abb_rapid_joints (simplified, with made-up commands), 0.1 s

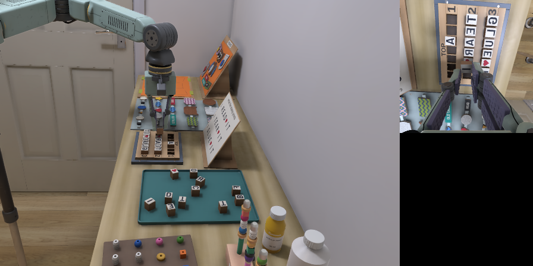R joints -95 98 96 112 85 81 48, 584 291 69, 1 0 -100, -90 -43 0, 18. Torso joints 610. Base. Camera 942 -554 493, -24 86 -44, 95 30 6
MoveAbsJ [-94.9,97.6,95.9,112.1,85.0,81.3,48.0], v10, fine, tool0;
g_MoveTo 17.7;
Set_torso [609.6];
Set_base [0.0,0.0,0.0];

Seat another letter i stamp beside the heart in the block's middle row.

MoveAbsJ [-96.1,97.5,96.5,111.7,85.5,81.3,53.1], v150, fine, tool0;
g_MoveTo 10.0;
Set_base [-0.1,-0.1,0.0];
